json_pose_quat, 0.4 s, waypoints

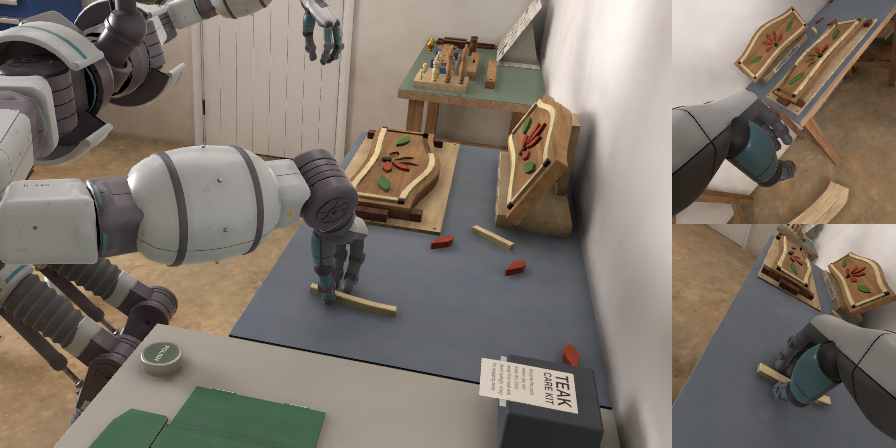R 633 -309 23, 0 0 -100, 34 94 0, 20, tips 21 38 154, 33 78 155, 9 79 155. L 454 681 176, 0 0 -100, -86 51 0, 26, tips 22 -35 153, 34 -81 155, 9 -82 154. Camera 721 -1272 609, -9 89 -44, 99 13 6
{"right": {"position": [0.633, -0.309, 0.023], "rotation": [0.002, -0.173, -0.985, -0.001], "gripper": 0.020, "thumb": [0.021, 0.038, 0.154], "index": [0.033, 0.078, 0.155], "middle": [0.009, 0.079, 0.155]}, "left": {"position": [0.454, 0.681, 0.176], "rotation": [0.001, -0.495, 0.869, 0.000], "gripper": 0.026, "thumb": [0.022, -0.035, 0.153], "index": [0.034, -0.081, 0.155], "middle": [0.009, -0.082, 0.154]}}

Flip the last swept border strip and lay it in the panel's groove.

{"right": {"position": [0.633, -0.309, 0.019], "rotation": [-0.003, -0.173, -0.985, 0.000], "gripper": 0.015, "thumb": [0.021, 0.042, 0.154], "index": [0.033, 0.074, 0.155], "middle": [0.009, 0.074, 0.155]}, "left": {"rotation": [0.001, -0.500, 0.866, 0.000], "gripper": 0.027}}
